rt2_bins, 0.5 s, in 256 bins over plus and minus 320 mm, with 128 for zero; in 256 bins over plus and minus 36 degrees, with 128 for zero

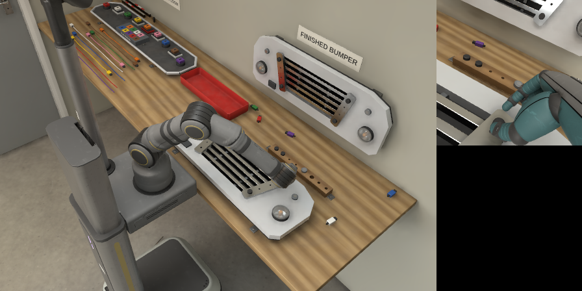R 423 -267 89, 0 42 -91, 100 1 0, 12, tips 14 22 104, 13 56 105, 5 37 55. Base. Camera -324 -861 1162, 44 56 -70, 79 -62 0

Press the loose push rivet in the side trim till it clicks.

0 128 129 129 71 127 128 217 127 128 128 128 128 128 128 128 130 128 128 128
